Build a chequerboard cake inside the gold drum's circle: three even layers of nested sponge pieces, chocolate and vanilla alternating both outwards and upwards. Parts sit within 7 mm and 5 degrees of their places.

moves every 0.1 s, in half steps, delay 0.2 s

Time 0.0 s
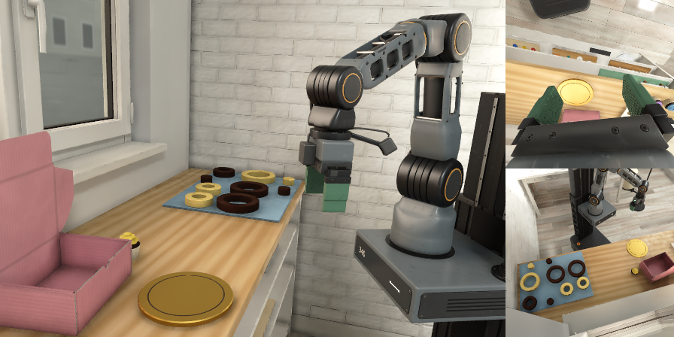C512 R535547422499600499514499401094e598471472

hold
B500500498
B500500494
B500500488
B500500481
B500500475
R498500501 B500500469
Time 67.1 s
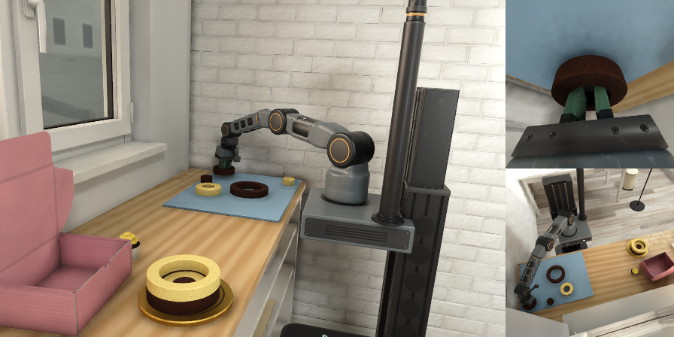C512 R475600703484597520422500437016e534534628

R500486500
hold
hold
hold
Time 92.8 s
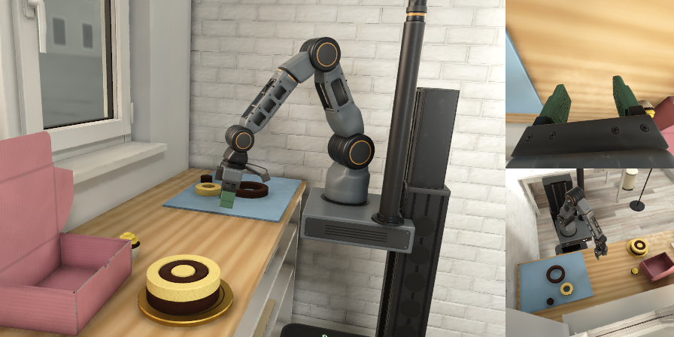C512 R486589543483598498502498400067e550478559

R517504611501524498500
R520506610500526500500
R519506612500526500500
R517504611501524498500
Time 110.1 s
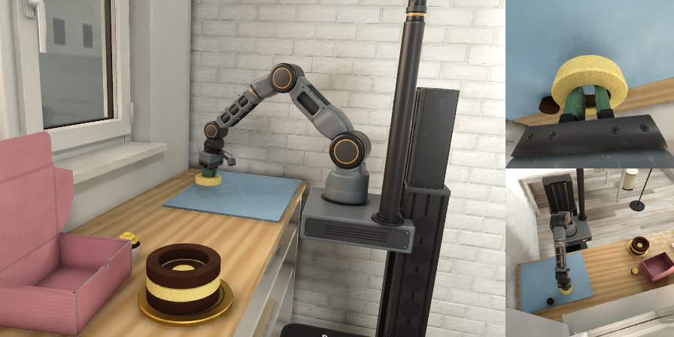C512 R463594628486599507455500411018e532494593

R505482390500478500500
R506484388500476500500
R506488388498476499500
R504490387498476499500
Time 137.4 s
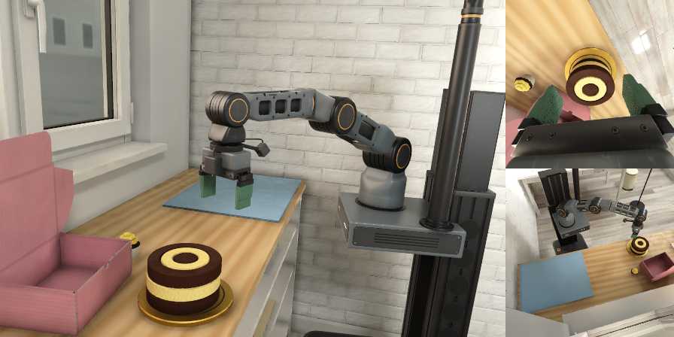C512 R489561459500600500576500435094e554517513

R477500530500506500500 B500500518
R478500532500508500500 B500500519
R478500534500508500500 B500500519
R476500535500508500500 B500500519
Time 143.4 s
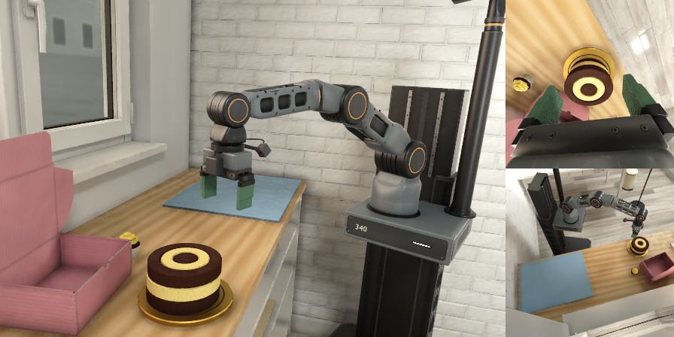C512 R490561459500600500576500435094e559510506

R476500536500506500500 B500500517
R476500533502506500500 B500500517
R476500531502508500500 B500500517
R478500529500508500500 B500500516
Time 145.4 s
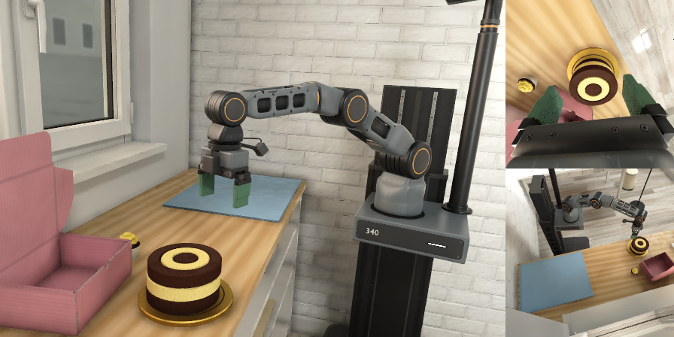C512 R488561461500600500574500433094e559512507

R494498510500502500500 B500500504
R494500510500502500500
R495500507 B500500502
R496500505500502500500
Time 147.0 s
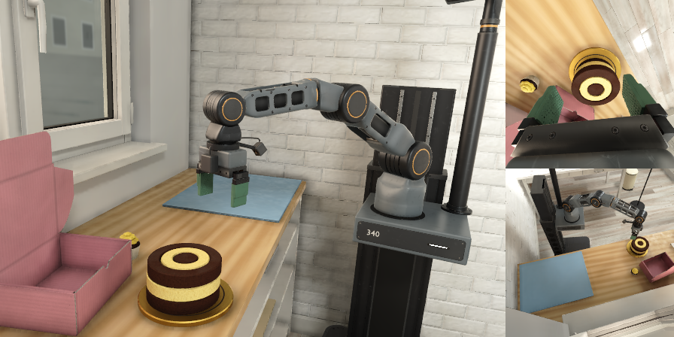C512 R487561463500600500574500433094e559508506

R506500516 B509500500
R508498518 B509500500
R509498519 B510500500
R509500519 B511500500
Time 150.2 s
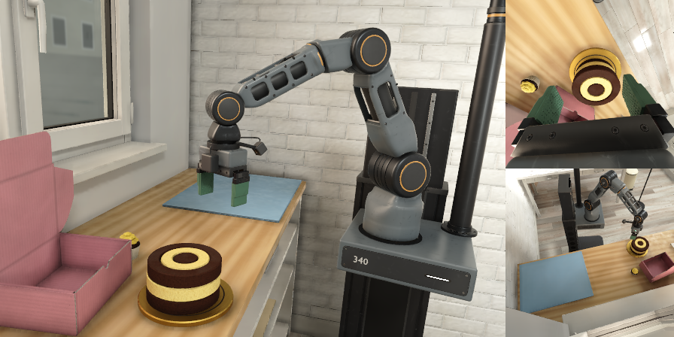C512 R487561463500600500574500433094e562478485

R514500530 B516500500
R512500529 B516500500
R513500527 B515500500
R513500525 B514500500
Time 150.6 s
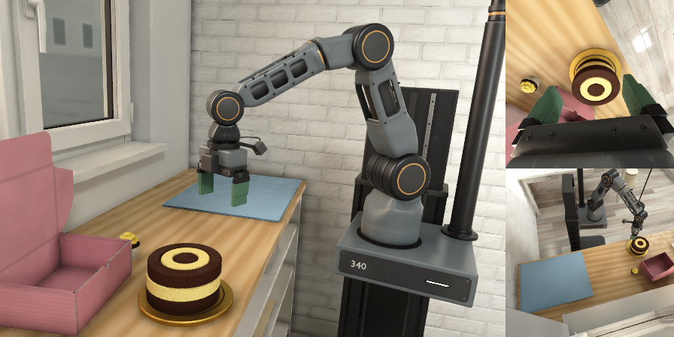C512 R487561463500600500574500433094e562477481

R513498527 B514500500
R510500524 B514500500
R510500524 B513500500
R510500524 B512500500
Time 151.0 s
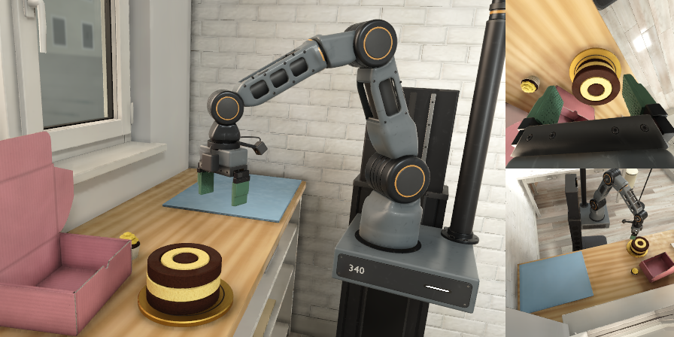C512 R487561463500600500574500433094e562475477

R510500522 B512500500
R509500519 B511500500
R508498518 B510500500
R508500518 B509500500
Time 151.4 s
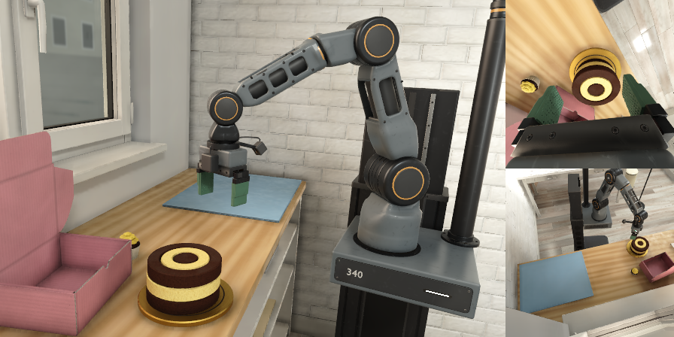C512 R487561463500600500574500433094e562475474

R506500516 B509500500
R507500514 B509500500
R507500514 B508500500
R506500511 B506500500
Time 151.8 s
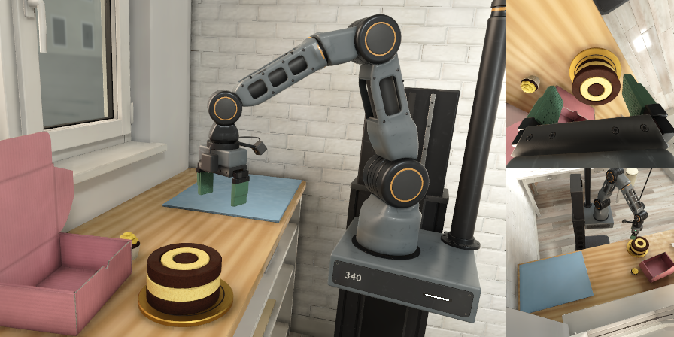C512 R487561463500600500574500433094e562474472

R504500510 B505500500
R505500509 B505500500
R504500506 B504500500
R502500505 B503500500
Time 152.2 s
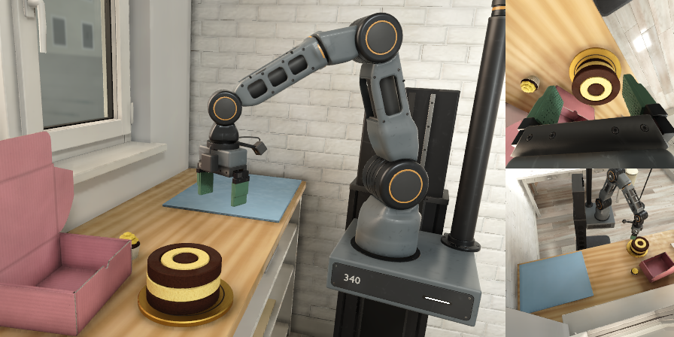C512 R487561463500600500574500433094e562474471

R502500505 B502500500
R501500503 B502500500
hold
hold
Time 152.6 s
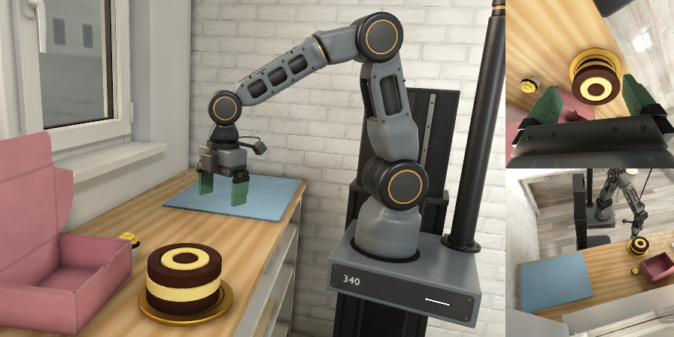C512 R487561463500600500574500433094e562474470

hold
R483508484503502497460
R465516464504504495460
R443526444508506492460
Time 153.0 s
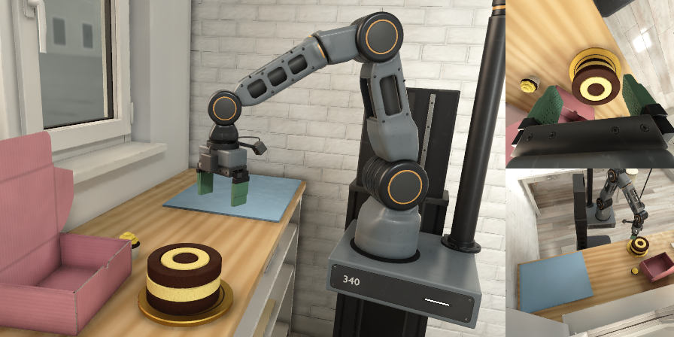C512 R487561462500600500574500432094e560474469

R433530433510508491500
R425534425511508489460
R423536425511508489460
R424538427509508489460
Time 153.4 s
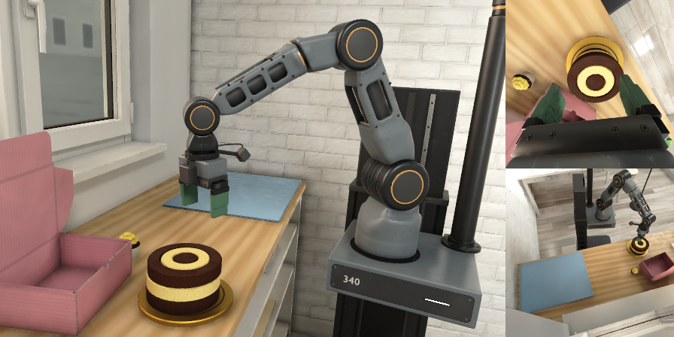C512 R474566450506600506570500429077e543483462

R426542428508508490466
R428550433508508490500
R436554441509508493500
R452550458507506494500
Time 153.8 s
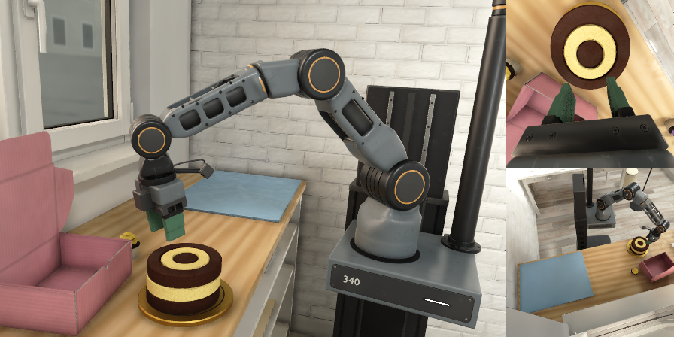C512 R458574435515598513566499425041e525501452

R470538474
R485520489501502498500
R495506496500500500500
hold
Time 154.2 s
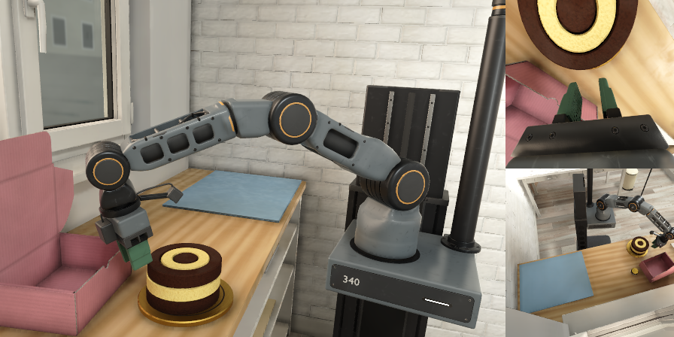C512 R450584427520597516563500422029e517517447

hold
R501518503
R501538503
R503558503
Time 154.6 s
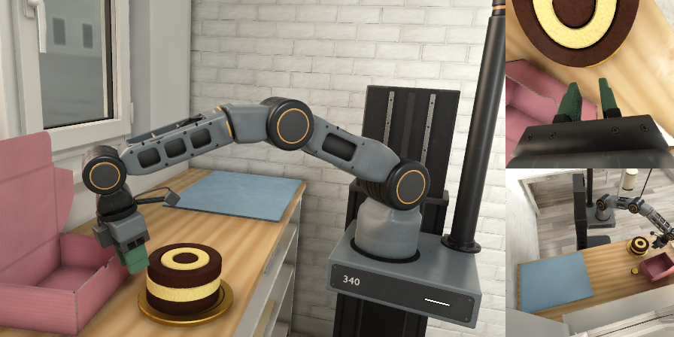C512 R449584427520597516563500422029e517517447

R502568501
R504572502
R504564502
R505546504
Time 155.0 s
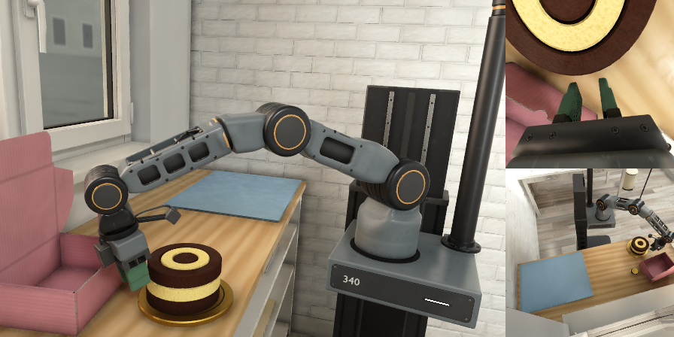C512 R450595428520597516563500422029e515521446

R507530505
R507514505
R507506505
R505500504
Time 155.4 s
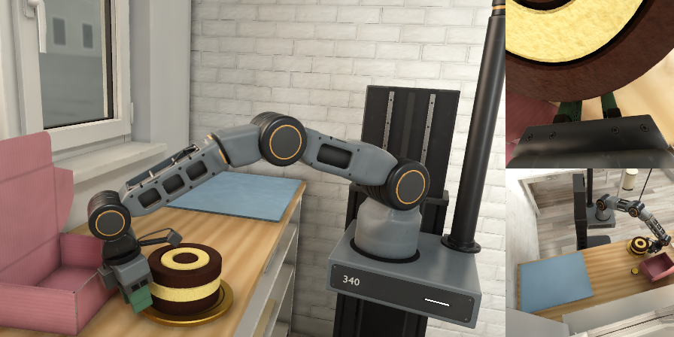C512 R451606428520597516563500422029e514524446

R505500504
R503498503
R505500504
R505500504
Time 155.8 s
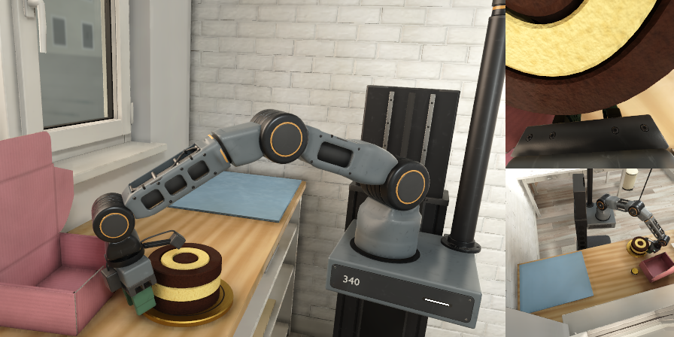C512 R452606429520597516563500422029e514523447

R505500504
R503500503
R504500502
R504500502
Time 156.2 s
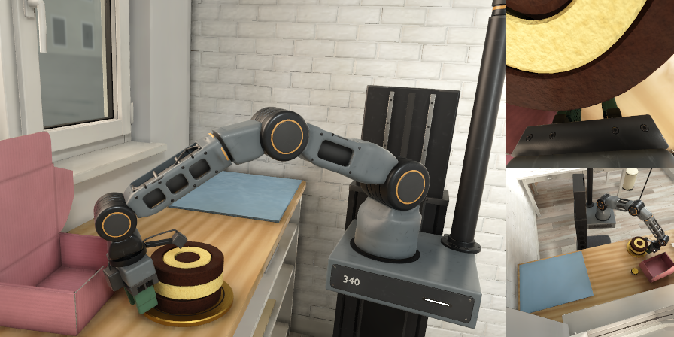C512 R452606430520597516563500422029e515522447

hold
hold
hold
R497498497
R492494492
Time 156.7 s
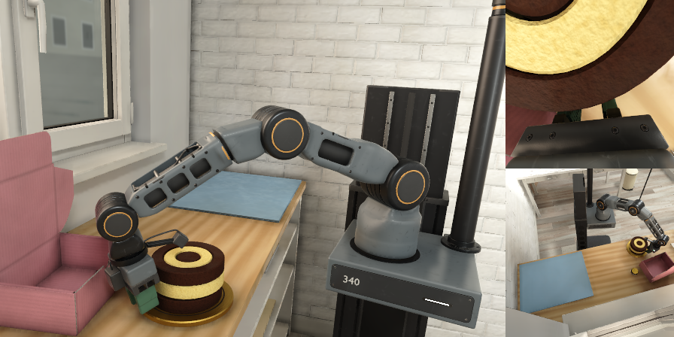C512 R453606430520597516563500422029e515521447

R490478492
R492458494
R494434498
R498418499
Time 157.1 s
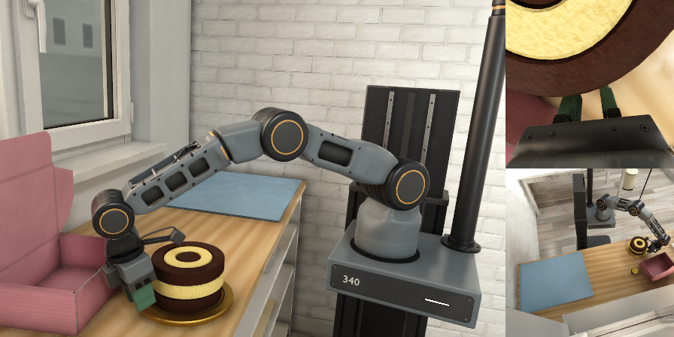C512 R451602429520597516563500422029e515521447

R501406503500502500500
R505404509500506500535
R516420528497516503500
R529444549493526506500
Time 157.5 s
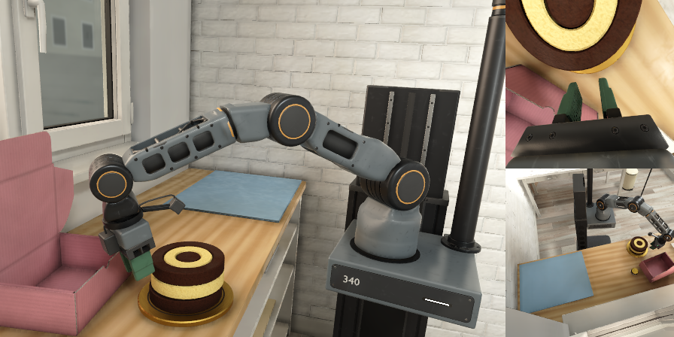C512 R452583429520597516562500421029e518512448

R537468563490534509500
R536488565488536508500
R538500566489536506500
R538500566491536507500
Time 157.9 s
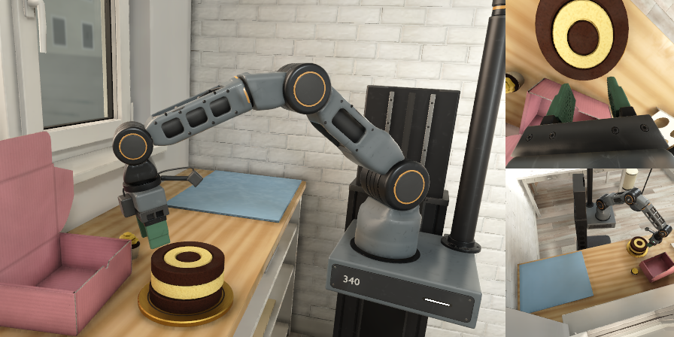C512 R459575441517598505543497410061e527497457

R538498566490536509500
R536498565490536509500
R535500567491536507500
R535500567491536507500
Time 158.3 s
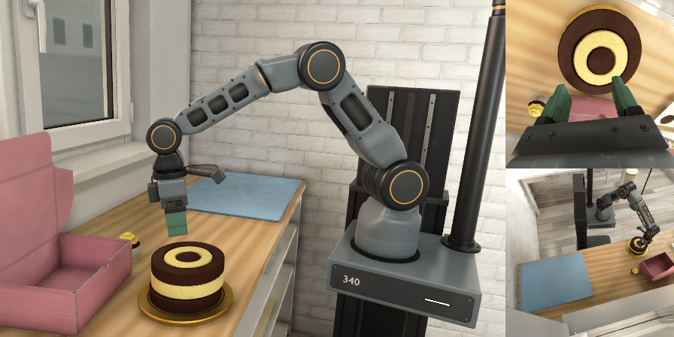C512 R466575453511599495521492403064e533489464

R535500567491536507500
R536502565490536509500
R536512565491536507500
R534524560491532507500
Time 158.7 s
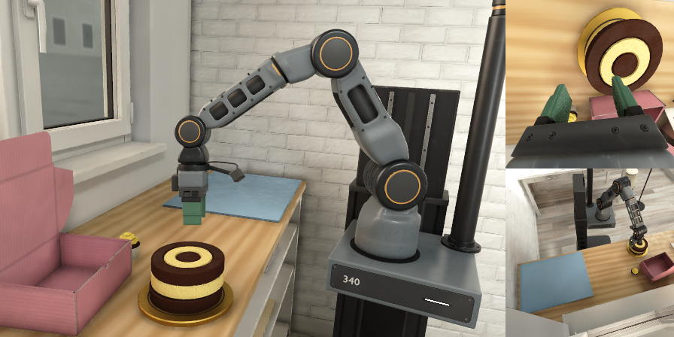C512 R474576469502599484493484402064e544481473

R522534542494522504500
R511536520499510502500
R504524506500504500500
hold
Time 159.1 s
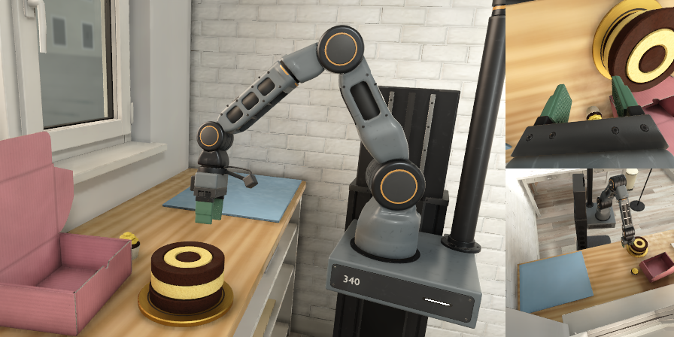C512 R479581478495598480477479405064e547480477

hold
hold
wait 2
R500522496
R499546493
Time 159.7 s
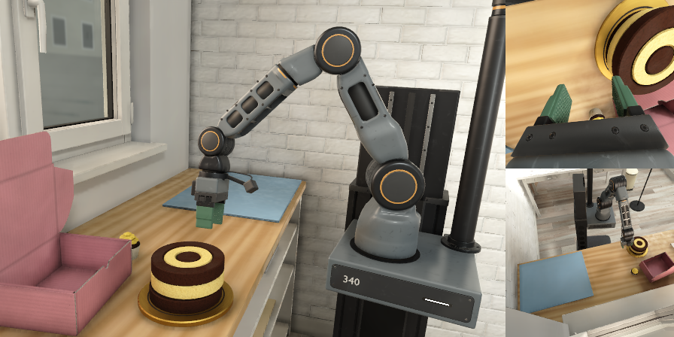C512 R479583478495598480476479405064e546481478

R498560495
R499560497
R501556498
R500548496
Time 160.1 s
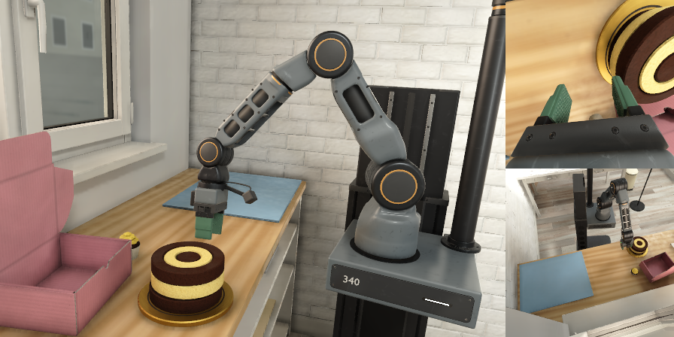C512 R479591477495598480476479405064e541483478

R499532493
R499518493
R499508493
R499502493
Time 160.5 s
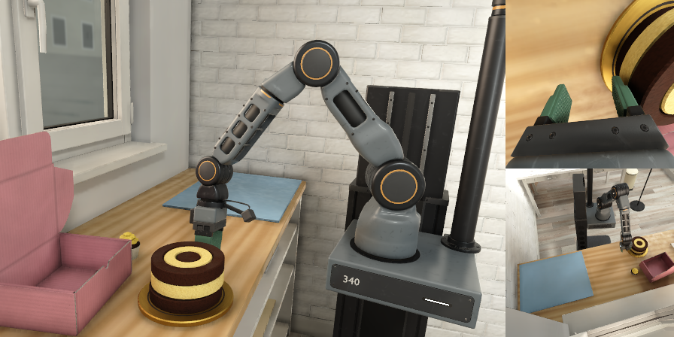C512 R479601476495598480476479405064e535488478

R499500493
R498500495
R498500495
R500500496
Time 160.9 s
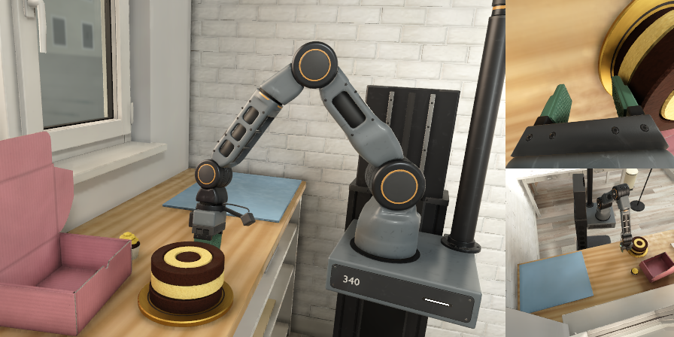C512 R478602475495598480476479405064e534488478

hold
hold
hold
R499500497
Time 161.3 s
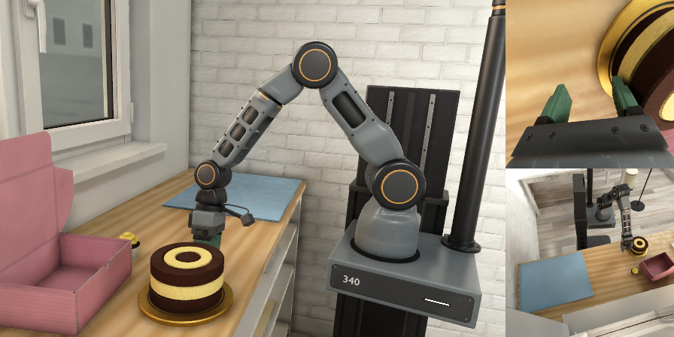C512 R478602474495598480476479405064e534488477

R500500496
R500500496
R500500496
hold
hold
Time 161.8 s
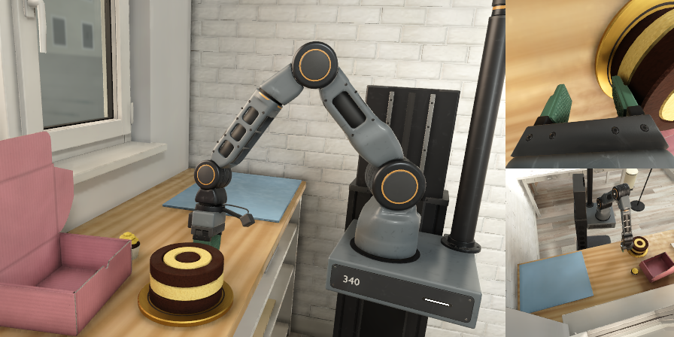C512 R478602473495598480476479405064e534488477

hold
R501498507
R504492517
R504472521
R504448521
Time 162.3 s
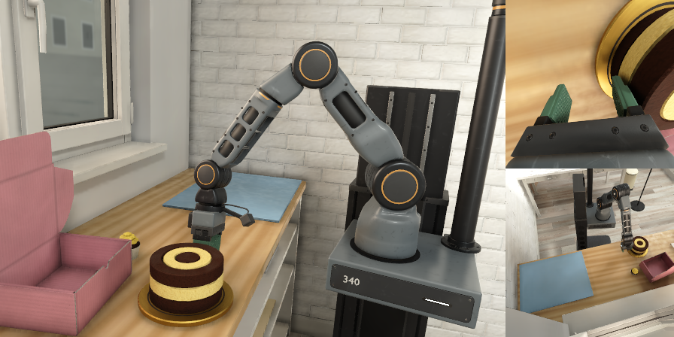C512 R478601475495598480476479405064e535488478

R504422517
R502404512502498501529
R505398504504494502500
R512400498506490500500
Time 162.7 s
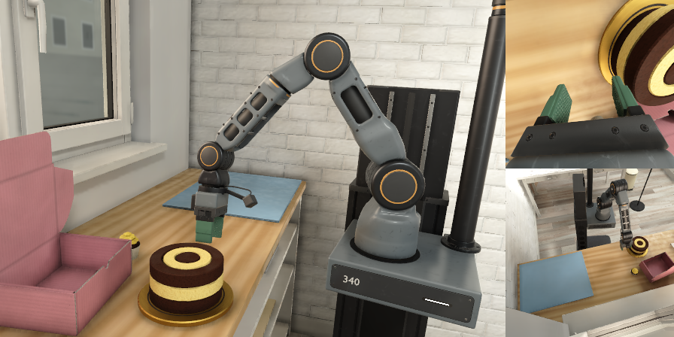C512 R479586478495598480477479405064e544482478

R519414495510480498500
R526430494516472498500
R530446495518468499500
R533456494518468499500
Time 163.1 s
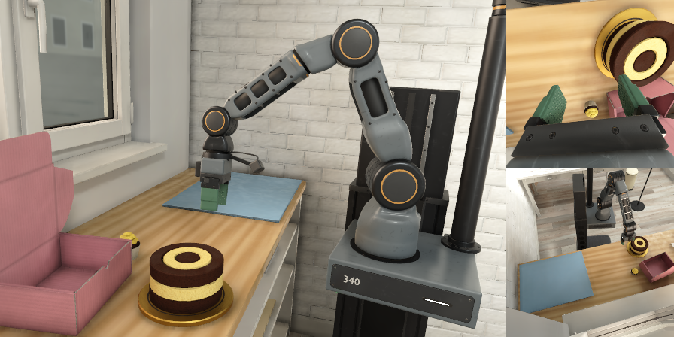C512 R483568478497599487490487401091e556475475

R528466495516472498500
R524474495514476497500
R514484497509486499500
hold
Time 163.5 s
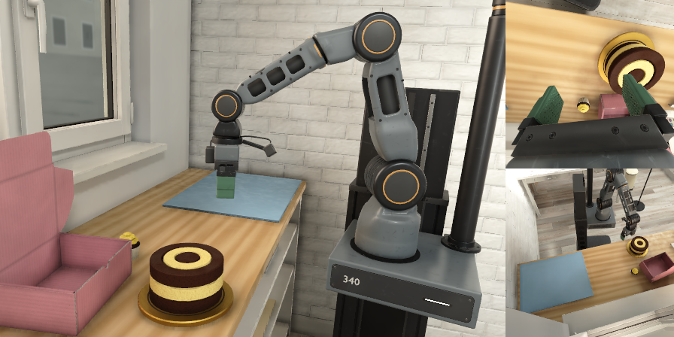C512 R489560476500600499510499401093e565473473

hold
hold
hold
hold
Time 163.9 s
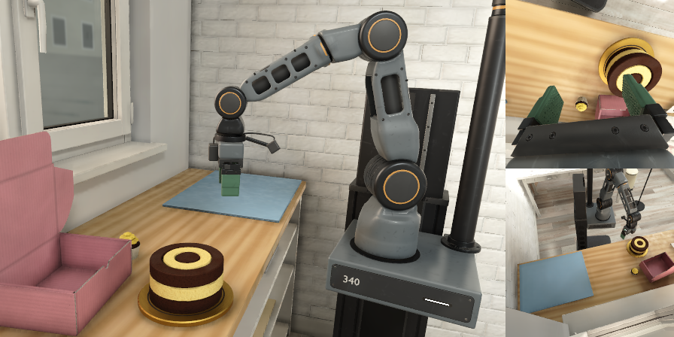C512 R490559476500600500512500401093e566473472

hold
hold
hold
hold
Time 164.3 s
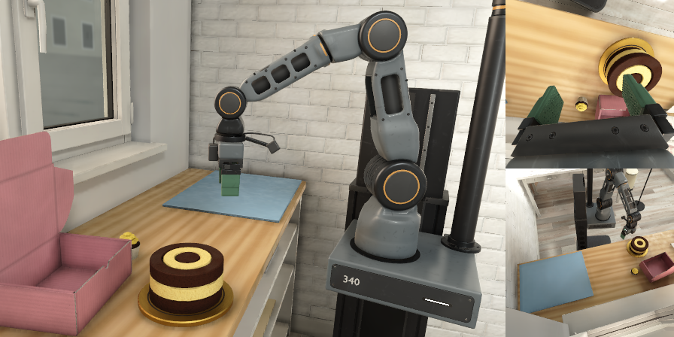C512 R490559476500600500512500401093e566473472

hold
hold
hold
hold
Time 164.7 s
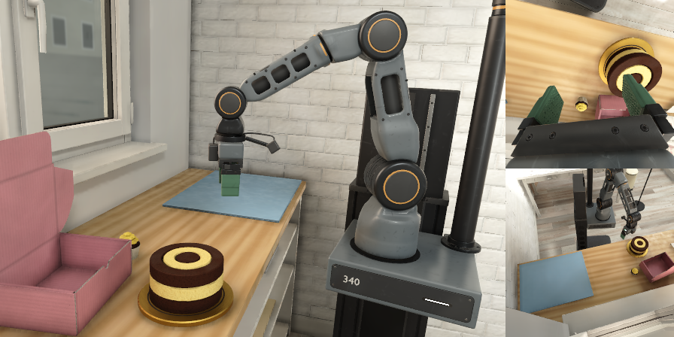C512 R490559476500600500512500401093e566473472

done
